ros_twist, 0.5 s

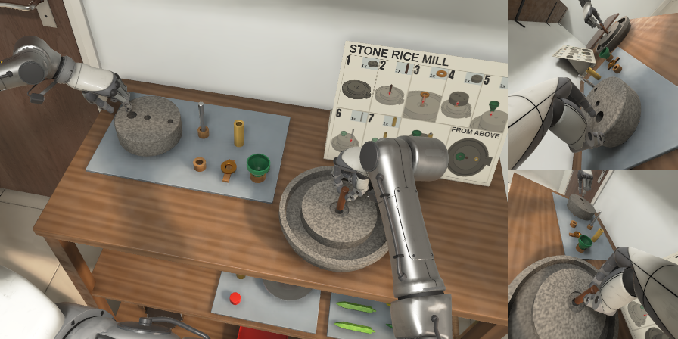R 603 -430 128, 0 1 -100, 57 83 1, 2, tips 17 39 134, 17 65 135, 7 49 67, -11 46 60. L 702 171 95, 28 -16 -95, -20 96 -22, 19, tips 15 -26 134, 16 -75 136, 7 -47 80, -11 -44 72. Camera -24 -406 934, 60 17 -78, 31 -95 2

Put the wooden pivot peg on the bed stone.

right_twist: {linear: {x: 0.000, y: 0.000, z: -0.058}, angular: {x: 0.00, y: 0.00, z: 0.00}}
right_gripper: {position: 0.000}
right_thumb: {thumb_x: -0.004, thumb_y: 0.001, thumb_z: -0.001}
right_index: {index_x: 0.000, index_y: 0.000, index_z: 0.000}
right_middle: {middle_x: 0.000, middle_y: 0.000, middle_z: 0.000}
right_ring: {ring_x: 0.000, ring_y: 0.000, ring_z: 0.000}
left_twist: {linear: {x: 0.000, y: 0.000, z: 0.000}, angular: {x: 0.00, y: 0.00, z: 0.00}}
left_gripper: {position: 0.019}
left_thumb: {thumb_x: 0.000, thumb_y: 0.000, thumb_z: 0.000}
left_index: {index_x: 0.000, index_y: 0.000, index_z: 0.000}
left_middle: {middle_x: 0.000, middle_y: 0.000, middle_z: 0.000}
left_ring: {ring_x: 0.000, ring_y: 0.000, ring_z: 0.000}
